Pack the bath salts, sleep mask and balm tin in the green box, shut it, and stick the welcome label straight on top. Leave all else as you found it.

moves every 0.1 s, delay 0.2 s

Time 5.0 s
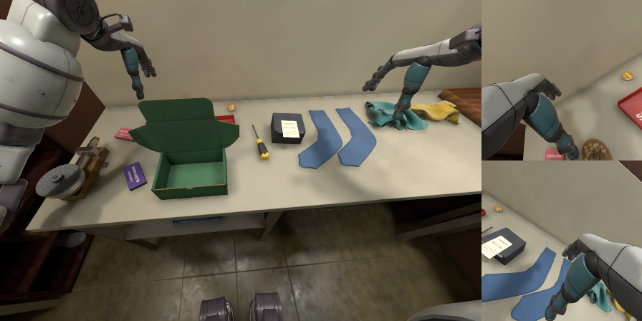C554 R605570352501600501493500600119t521486652i530630654m506630655e670535231 L415573381500600499508499400119t522514652i530370654m506370654e361580276

hold
B499502500
B496507500
B493514500
B490522501
B487527501
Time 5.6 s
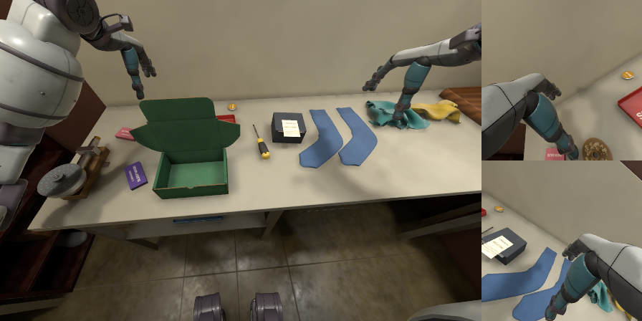C554 R604570352500600500493500600119t521486652i530630654m506630655e669535230 L415573381499600499508499400119t522514652i530370654m506370654e360580276

B485531501
B483533501
B483533501
B484532501
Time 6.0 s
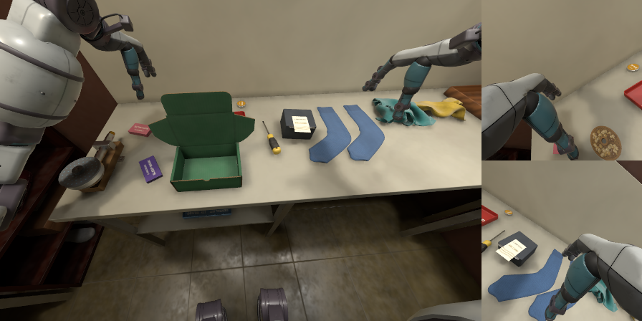C554 R605570352501600500493500600119t521486652i530630654m506630655e670535231 L415573381500600499508499400119t522514652i530370654m506370654e361580276

B486529501
B488525501
B491519500
B494513500
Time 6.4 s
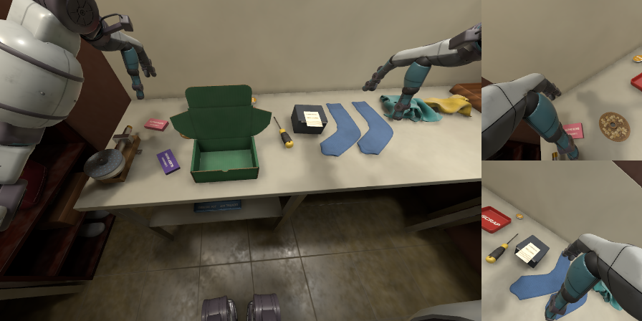C554 R605569352501600501493499600119t521486652i530630654m506630655e671535231 L416573381500600500508500400119t522514652i530370654m506370654e362580277

hold
hold
hold
hold
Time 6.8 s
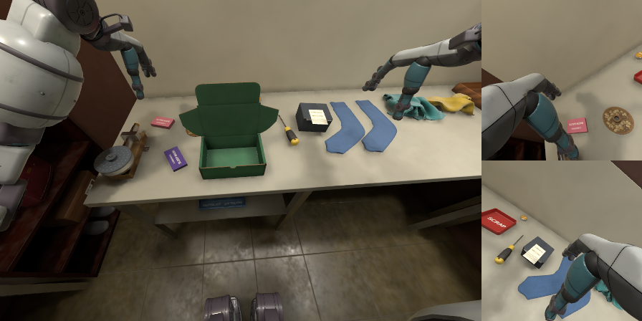C554 R605570352501600501493499600119t521486652i530630654m506630655e669535231 L415573381500600500508500400119t522514652i530370654m506370654e361580276

hold
hold
hold
R499501500500500501500
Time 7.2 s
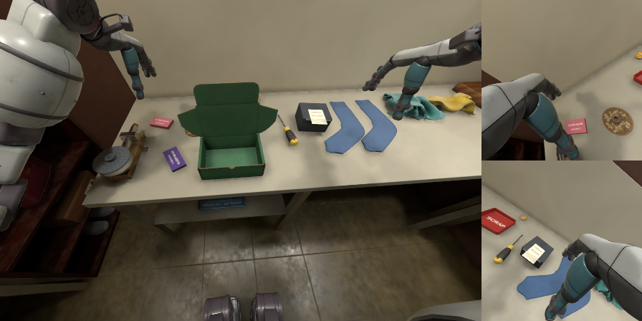C554 R605569352501600501493499600119t521486652i530630654m506630655e670535231 L416573381500600499508499400119t522514652i530370654m506370654e361580276

R496501500500501503500
R492501500499501506500
R489501499498501508500
R486501499498502510500 L500500500
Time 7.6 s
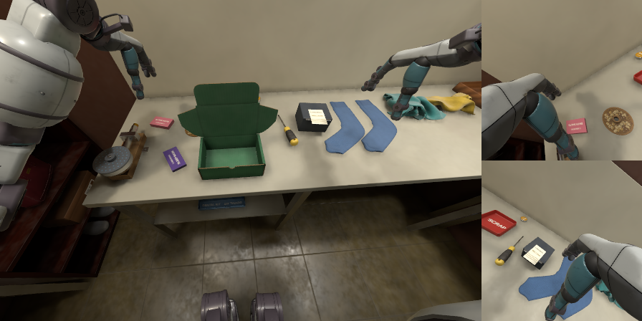C554 R602570352496600500493500600119t521486652i530630654m506630655e669535231 L415573381500600499508499400119t522514652i530370654m506370654e361580276

R483501499498503513500
R480501499498504515500
R477499500497504518500e499509501
R474496500496505520500e500511501
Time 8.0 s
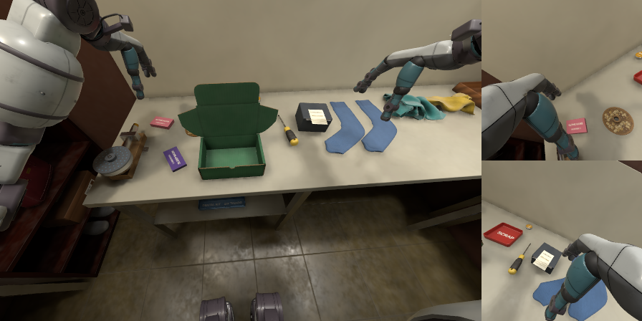C554 R594570351478598498497502600119t521486652i530630654m506630655e669536231 L415573381500600499508499400119t522514652i530370654m506370654e361580276

R472493500495506523500e499513502
R471492499494506525500
R471488500493507527500
R470486501491507529500e499507502
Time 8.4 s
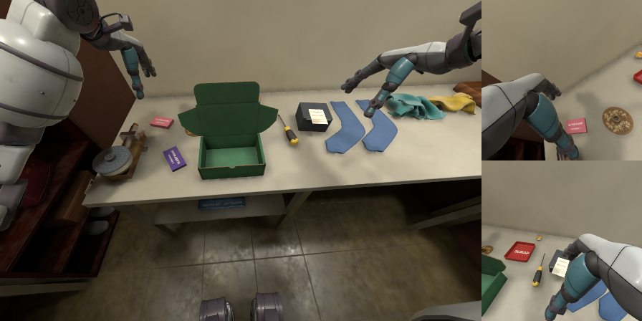C554 R581567351447585494504509600119t521486652i530630654m506630655e669541231 L416572381500600500508500400119t522514652i530370654m506370654e361580276

R470480504490508530500e499502503
R472476505488509532500e499508503
R475473507486510534500e498515504
R478468508485510534500e498512505
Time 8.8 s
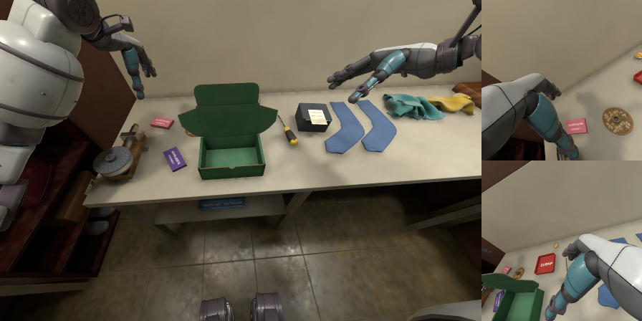C554 R567558352415552492507526596119t521486652i530630654m506630655e669545232 L415573381500600500509500400119t522514652i530370654m506370654e361580276

R481462510485509535500e498509506
R484460511483509536500e498509506
R489458513481509537500e497509507
R494459515479508537500e497508508
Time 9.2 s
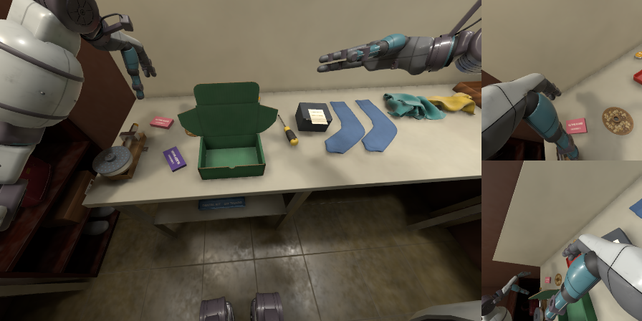C554 R557537357400494501497553584119t521486652i530630654m506630655e668549235 L416572381500600499508499400119t522514652i530370654m506370654e361580276

R499461518478507538500e497507509
R503465522476507538500e497507510
R507470525474506538500e497506511
R510476526473506538500e496506512
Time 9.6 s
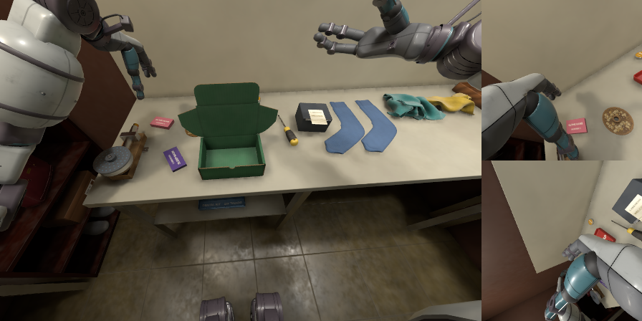C554 R557520365415450518473569567119t521486652i530630654m506630655e666553239 L415573381500600499508499400119t522514652i530370654m506370654e361580276

R512483528471505538500e496506512
R513490529470504537500e495505514
R512498529469503536500e495503514
R510507528468503536500
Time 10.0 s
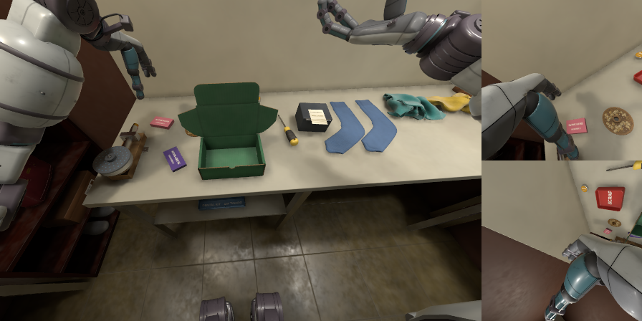C554 R565511380460426555432564537119t521486652i530630654m506630655e665555245 L416573381500600499508499400119t522514652i530370654m506370654e361580276

R507514527467503535500
R503520525466502534500
R499525522466502533500
R496531518466502531500
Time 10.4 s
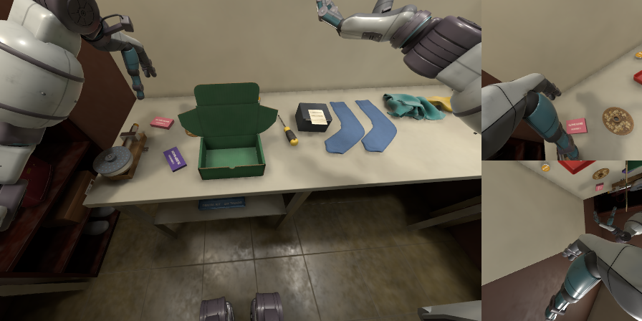C554 R569517392494446584409537517119t521486652i530630654m506630655e662556252 L416573381500600499508499400119t522514652i530370654m506370654e361580276

R491534513465502529500
R487533507465502528500
R486523503468504526500
R488508503471506523500
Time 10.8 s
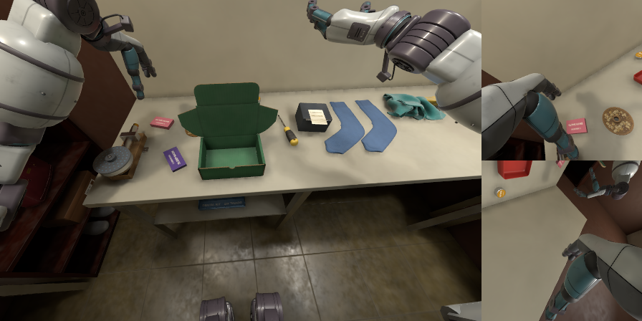C554 R566535399512502599401494512119t521486652i530630654m506630655e660555259 L416573381500600499508499400119t522514652i530370654m506370654e361580276

R491499503473506520500e488505524
R493500501474506518500e487507523
R493504497474505516500e487507521
R495506493474504514500e489504518
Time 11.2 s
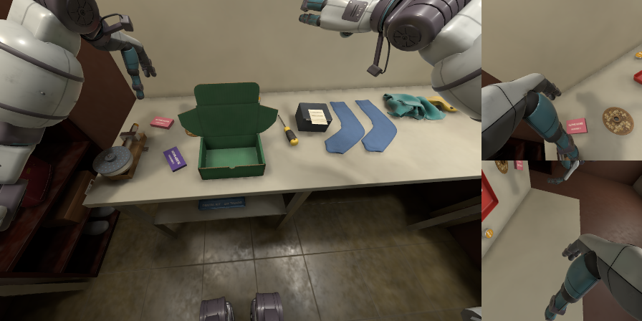C554 R562538399513545588408472528119t521486652i530630654m506630655e655557268 L416573381500600499508499400119t522514652i530370654m506370654e361580276

R504511491474506512500e492502513
R515514491474508510500e496499507
R523517490475509508500e499497502
R526517488476510507500e501498499
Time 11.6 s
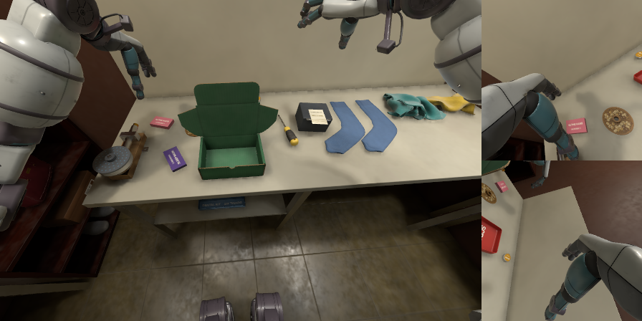C554 R564543395510573567416470545119t521486652i530630654m506630654e652557274 L416573381500600499508499400119t522514652i530370654m506370654e361580276

R525514486478510507500e501497499
R521511486479508506500e501497500
R518508485481507505500e500498501
R516506485483507504500
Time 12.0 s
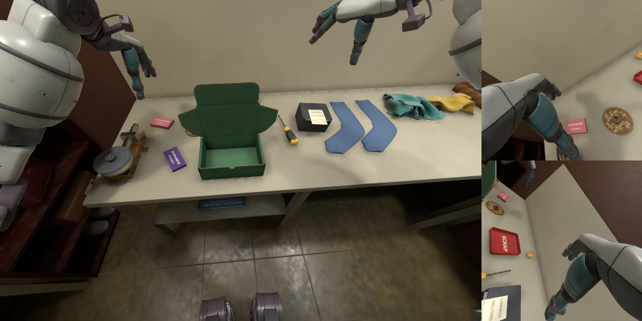C554 R574551388507592538426480564119t521486652i530630654m506630654e652556273 L415573381500600499508499400119t522514652i530370654m506370654e361580276

R514505485484506504500
R512503486486505503500
R510501487488504503500
R508501489490503502500
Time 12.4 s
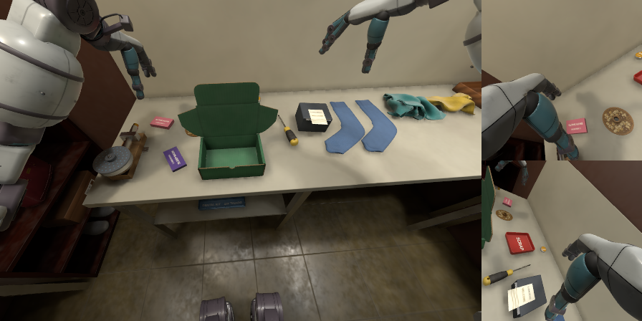C554 R580553380503599515433491574119t521486652i530630654m506630654e653555272 L415573381500600499508499400119t522514652i530370654m506370654e361580276

R507501491492503502500e499501501
R505500493494502501500
R504500495495501501500
hold
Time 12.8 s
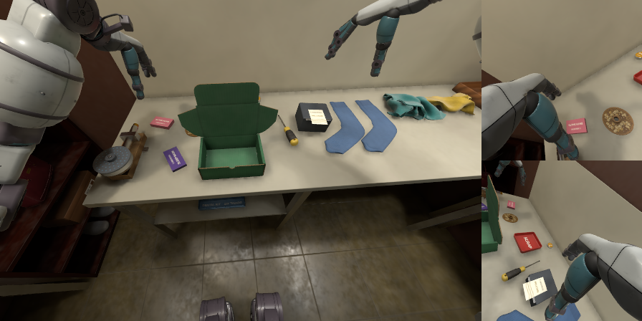C554 R583554375500600503436498577119t521486652i530630654m506630654e653555272 L416573381500600499508499400119t522514652i530370654m506370654e361580276

hold
R500500500
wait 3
R492506507500498500500t500501500i500499500m500499500 L499502501500504500500t500499500i500501500m500501500
R483512515500495500500t500504501i500496501m500495500 L499504501500509500500t500496501i500504501m500505500
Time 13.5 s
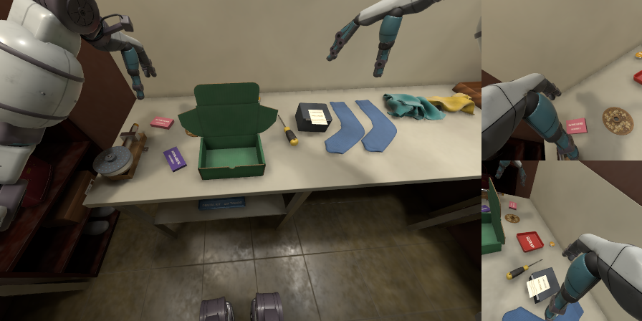C554 R583554375500600500436500577119t521486652i530630654m506630654e653555272 L416573381500600499508499400119t522514652i530370654m506370654e361580276

R474518524499493500500t500508501i500492501m500492500 L497507502500514500500t500496501i500505501
R470521529500491500500t500510501i500490501m500489500 L496508503500517499500t500495501i500505501m500505500
R467523531500490500500t500511500i500489500m500489500 L496509503500518499500t500495501i500502501m500500501
R466523530500490500500t500511500i500490500m500489500 L497508503500518499500t500492502i500504501m500501500
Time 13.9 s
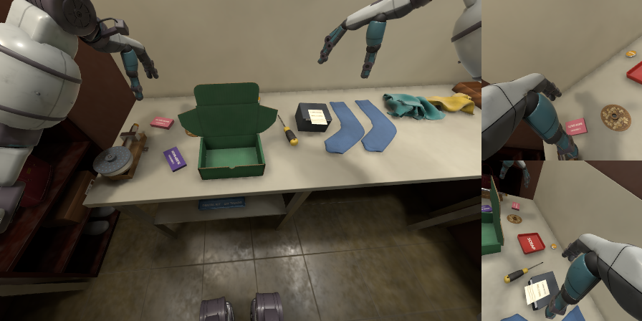C554 R575559382500600499430500572111t522492653i530623655m506624654e645560283 L415575381499600500493499400115t522510653i530375655m506374654e359581274

R466523530501490500500t500511500i500490500m500489500 L497508503500518499500t500499500i500499500
R467524531501490500500t500511500i500490500m500489500 L497508503500518499500t500496501i500502500m500503500
R467525531501490500500t500511500i500489500m500489500 L497508503500518500500t500493501i500504500m500503500
R467525531501490500500t500502500i500501500m500499500 L497508503500518500500t500490501i500507501m500504500
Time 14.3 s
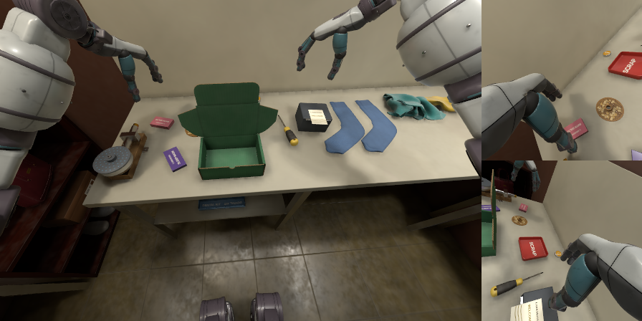C554 R561570395500600499420500560084t522506653i530610655m506610654e631565297 L414578383500600499466499406108t522504654i530377655m506376655e358581272

R467524531501490500500t500506500i500498500m500499500 L497508503501519499500t500504499i500497499m500500499
R467523531501490500500t500501500i500498500m500498500e463501526 L497509502500519499500i500496499m500499500
R466524530501490500500t500504500i500496500m500495500 L497509502500518500500
R466523531501490500500i500496500m500495500 L497508503500518500500
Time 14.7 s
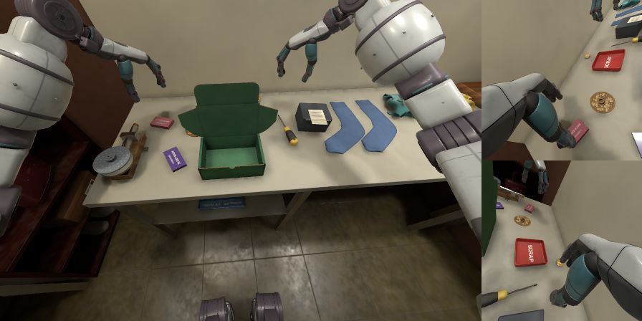C554 R544582411500600499411500545070t522514653i530604655m506604654e615568309 L412582384500600500438500422104t522503654i530378655m506378654e359582273

R466522532501490500500t500504500i500499500m500499500 L497508503500518499500
R466521533501490500500t499500500m500499500 L497508503500518499500t500501500
R467520531501490499500t500501500i500499500m500499500 L497508503500518500500
R471520528501490499500t500499500m500499500 L497508503500518500500
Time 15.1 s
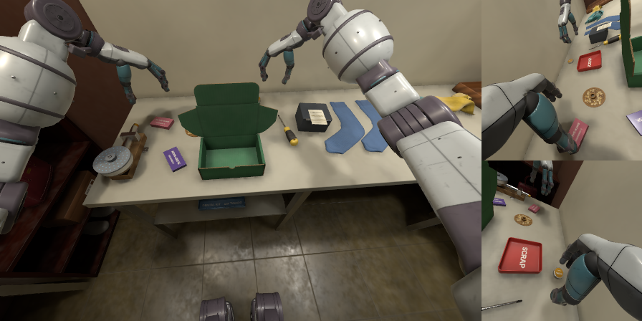C554 R530592425499600499405500531064t522517653i530601655m506601655e594566320 L411586385501600500419501442108t522506653i530378655m506377655e362582276

R479519521501493500500 L497508502500518500500
R487519514501496500500 L497508503500518500500
R495518507 L498507503500518500500
R499516503 L498508503500518500500
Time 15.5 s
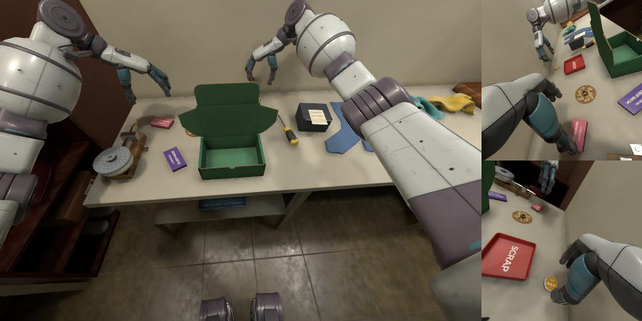C554 R521600433500600498402500520064t521516653i530600655m506600655e575561327 L410589386501600500407501463109t522507654i530378655m506377655e366580281

R501510501501500500500 L498508502500517500500
R500503500 L498507502500516500500
L498507502500515501500
L498506502500513501500
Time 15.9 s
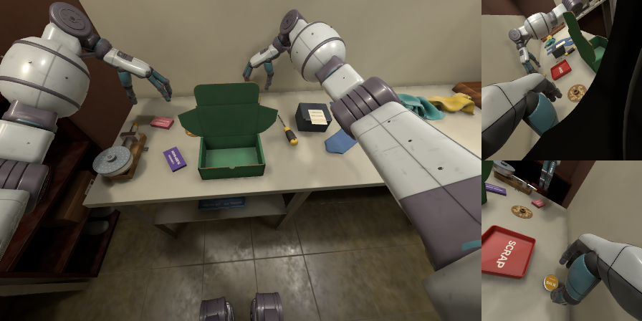C554 R519605435500600500402500519064t521516653i530600655m506600655e573563327 L409593387502600500400502492109t522507654i530378655m506377655e370578287

R500500500 L498506502500511500500
L499507502500511500500e502490507
L499511502500512500500e500486507
L498515502500512500500e503490507
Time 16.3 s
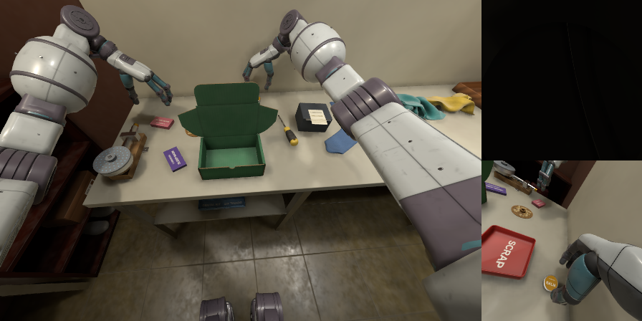C554 R519605435500600500402500519064t521516653i530600655m506600655e573563327 L408595388502600500400502509109t522507654i530378655m506377655e373575291

L498518501500508500500
L499520501500504501500
L499513501
L500504500
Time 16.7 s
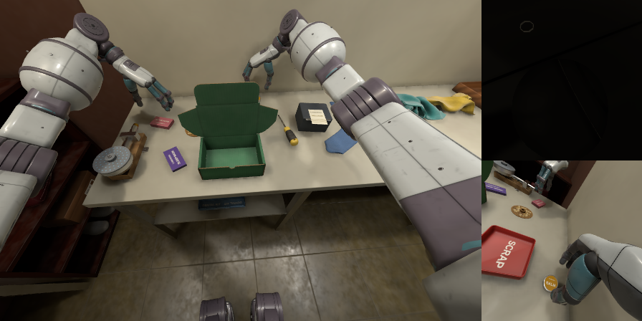C554 R519605434500600500402500519064t521516653i530600655m506600655e574563327 L407603388502600499403502524109t522507654i530378655m506377655e374573293

hold
hold
hold
hold
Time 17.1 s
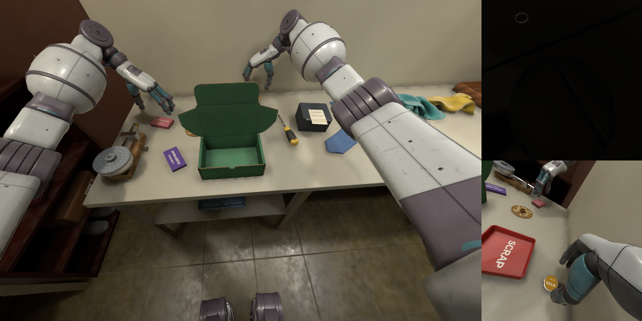C554 R519605435500600500402500519064t521516653i530600655m506600655e574563327 L407604388501600500403501524109t522507654i530378655m506377655e374574293

hold
R501500501 L501501501
hold
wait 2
R500513499 L500512500
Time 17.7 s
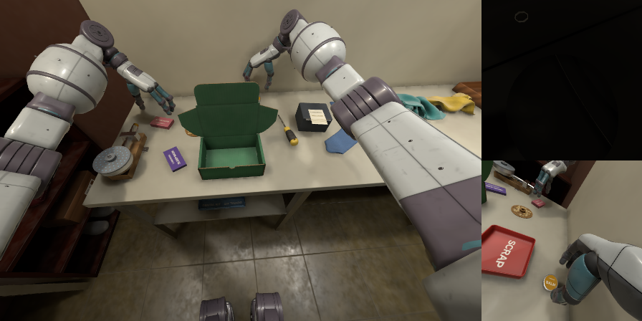C554 R520605435500600500402500519064t521516653i530600655m506600655e573563327 L408604389501600499403501524109t522507654i530378655m506377655e375574293

R500526499 L500525500
R500533499e500512497 L500533500
R500530500t500502500i500498500m500498500 L500530500t500499500i500501500m500501500
R501526499t500501500i500499500m500499500 L500526499t499500500i500499500m500500499
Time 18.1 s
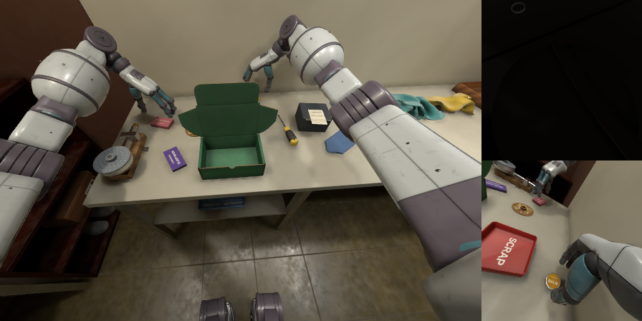C554 R520612434500600499402500519064t521516653i530600655m506600655e573566326 L408611389501600499403502524109t522507654i530378655m506377655e375577292

R500521499t500505500i500496500m500498500 L500519500t500497501i500502501m500501500
R499511499t500502500i500498500m500498500 L500511500t500500499i500501500m500501500
R500504500t500504500i500497500 Lt500501500i500499500
Rt500508499i500495499m500497499 Lt500497500i500501500m500502500
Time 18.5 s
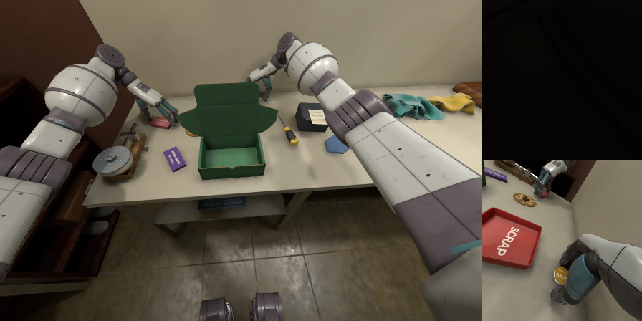C554 R520622434500600500402500519060t522517653i530598655m506598654e572569326 L408622389502600499403502524107t521506654i530378655m506378654e377581291

Rt501513499i500492499m500496499 Lt500493501i500504500m500504500
Ri500492499m500496499 Lt500489502i500507501m500505500
Rt501511499i500493500m500496500 Lt500491501i500506501
Rt500509499i500494500m500495500 Lt500492500i500505500m500504500
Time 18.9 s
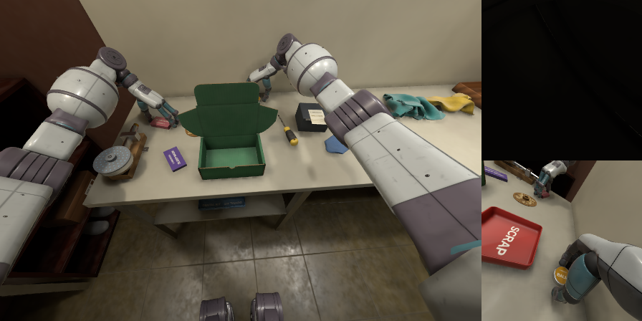C554 R520622434500600500402500519049t522524653i529592654m506594654e572569326 L408622389501600500403501524100t521501654i530382655m506381654e376581291

Ri500494499m500495500 Lt500494500i500503500
Rt500508499i500493499m500496500 Lt500495500i500503500m500503500
Rt500509499m500496500 Lt500494500i500504500m500503500
Ri500493499
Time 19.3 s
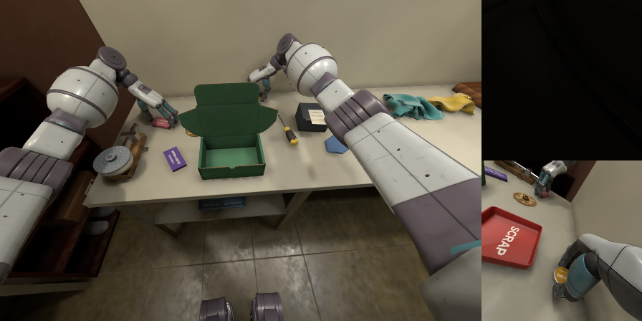C554 R520622434500600500402500519041t522528653i529589654m506590654e572569326 L408622389501600500403501524089t521495655i530387656m506385654e376581291

Rt501510499i500492499 Lm500503500
Lt501493500i500504500m500503500
hold
Lt501492500i500504500m500503500
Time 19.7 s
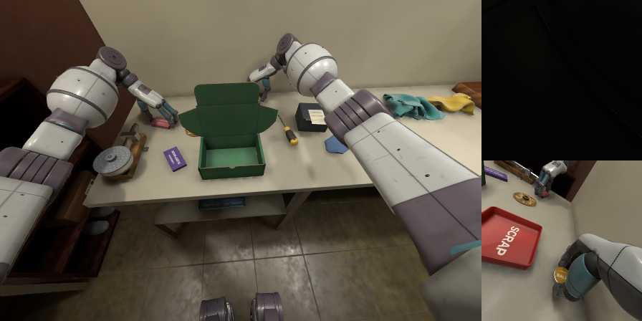C554 R520622434500600500402500519040t522529653i530589654m506589654e572569326 L408622389501600500403501524086t521494654i530388655m506388654e376581291

Lt500491500i500505500
R501497500 L501494501m500504500
R501485500 L501482500i500506500
R502474498 L501471498t500491500
R502472494 L502468494m500504500
R505477486500501500500 L506466489500499499500
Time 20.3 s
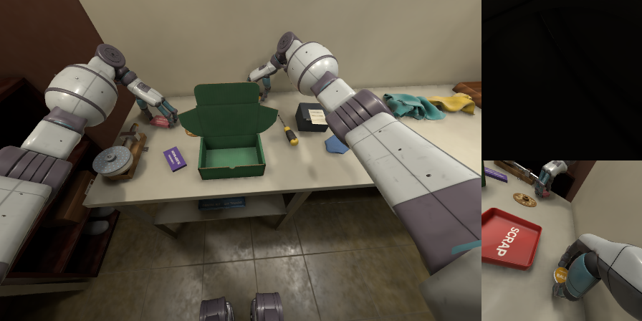C554 R520618434500600500402500519040t522528653i530589654m506589654e574568325 L408617388501600500403501524085t521494654i530389655m506388655e375579291

R510483477 L511464482500498499500e483494488
R515487467500502500500e549516480 L514465475500497500500e474488483
R519488457500503500500 L515467472500497500500e475489482
R522488451500503500500 L514471470500497499500e479495481
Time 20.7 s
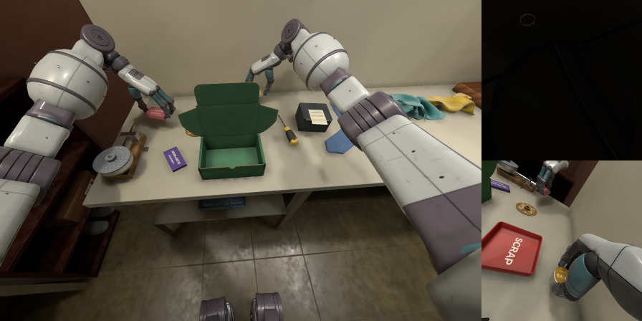C554 R524608425501600500402501521040t522528653i530589654m506589654e589572320 L412600381501600500402501521085t521494654i530389655m506388655e368575286

R523490449500502501500 L512477467499496499500
R523492450499502501500 L509483464499496499500
R523492451499502500500 L508488462500495499500
R523491451499502500500 L507492458500494499500
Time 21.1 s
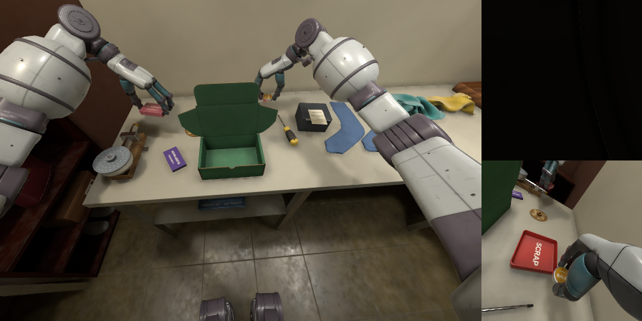C554 R533603404501600502403500525040t522528653i530589654m506589654e612579306 L417590367501600501401501516085t521494654i530389655m506388655e359575277

R524490451 L506497451500493499500
R524491451499502501500e541496465 L507500449500492499500
R524491450499502500500 L508502451500492499500
R523492450499502500500 L513502456499491499500
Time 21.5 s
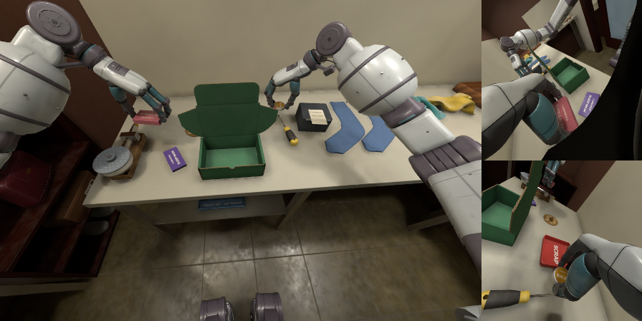C554 R542600386501600503404500528040t522528653i530589654m506589654e630580291 L420588350501600502400501507085t521494654i530389655m506388655e348576261

R521493450 L518502462499490499500
R518493450498502500500 L522502470500490499500e491502477
R515493452499503500500 L525501479500491499500
R510495453 L526500486500491499500t501490500i500506500m500505499
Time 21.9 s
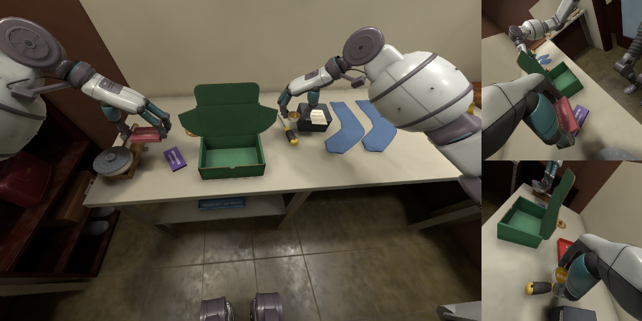C554 R551596364501600503405500530040t522528653i530589654m506589654e646575274 L426588332501600503400501493085t521494654i530389655m506388655e341576247

R506496453499502500500 L524500490500492499500
R503497458499503500500e524476467 L517500494500494499500
R502497467e518479474 L508500497
R500498480499501501500
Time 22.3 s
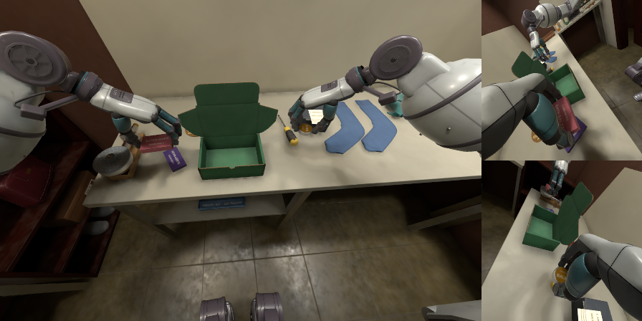C554 R554594343502600503406501534040t522528653i530589654m506589654e657566258 L436588326501600503402501480085t522494654i530389655m506389654e341577246

hold
R500500500
hold
R501500500
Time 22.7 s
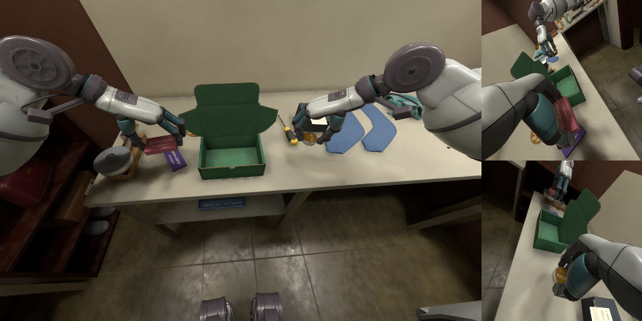C554 R554593336501600503407500536040t522528653i530589654m506589654e660564254 L438589326501600503402502479085t522494654i530389655m506389654e341578246

hold
L500500500
R500501500e500497499 Le500496498
Re500494498
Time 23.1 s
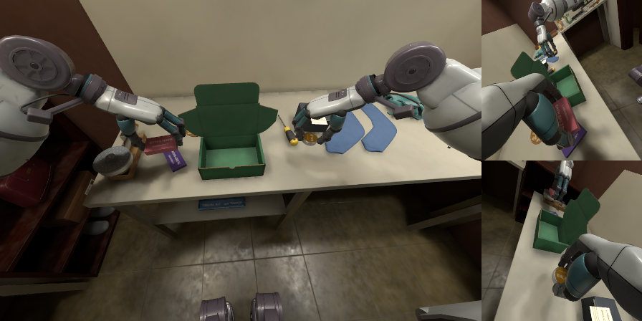C554 R555593336501600503407500536040t522528653i530589654m506589654e660563254 L438589326501600503402502479085t522494654i530389655m506389654e341578246

Re500493498 Le500493496
Re500492498 L500502499e500493495
Re500490497 Lt499489500m500503500e500490495
R500501500e500489496 Le500489494
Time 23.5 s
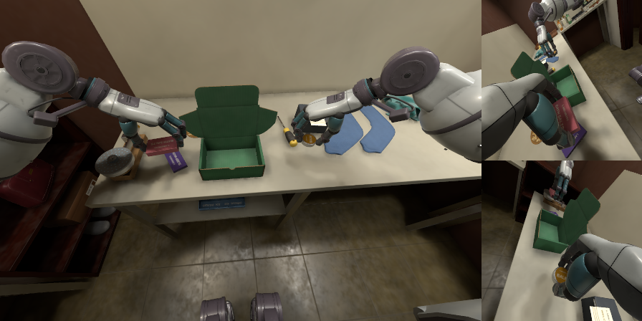C554 R555597337501600503407500536040t522528653i530589654m506589654e660564254 L437593327501600503402502479085t522494654i530389655m506389654e341579245

Re499488496 Le501488494
Re499487496 Le501487493
Re499486496 Le501486493
Re499486496 L500501500e501485493
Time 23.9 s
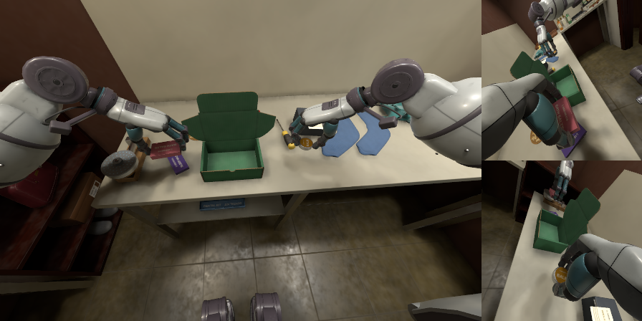C554 R554604339501600503407500536040t522528653i530589654m506589654e659566254 L437599329501600503402502479085t521494654i530389655m506389654e341580244

R500501499e499485496 Le502485493
Re498485495 Le502485493
Re498485496 Le502484493
Re498486496 Le502484493
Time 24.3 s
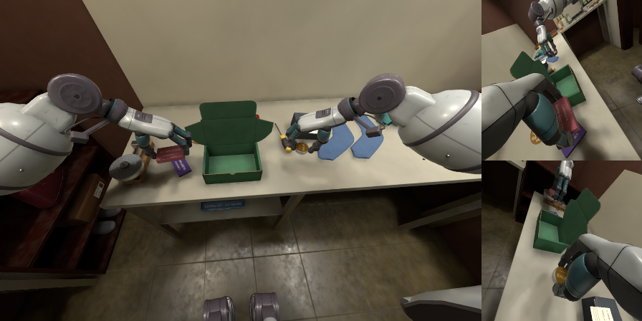C554 R554613342501600503407500536040t522528653i530589654m506589654e659568255 L437608331501600503402502479085t521494654i530389655m506388654e342582244

Re497486496 Le503484493
Re497485496 Le503483493
R500500500e497485496 Le504483493
Re496486496 Le504483493
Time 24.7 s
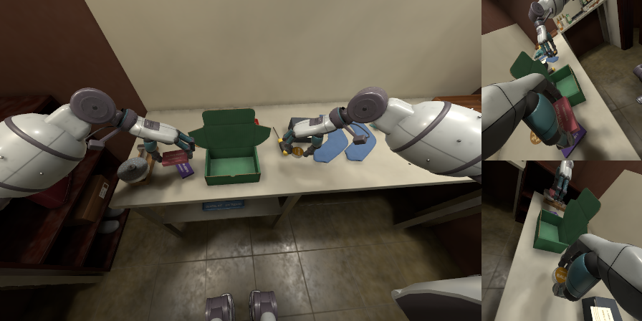C554 R554623346501600503407500536040t522528653i530589654m506589654e657572257 L437619335501600503402502479085t521494654i530389655m506388654e342586245

Re496486496 Le505483493
Re495486495 Le505483493
Re495485495 Le506483493
R500499499e494485495 Le506482493
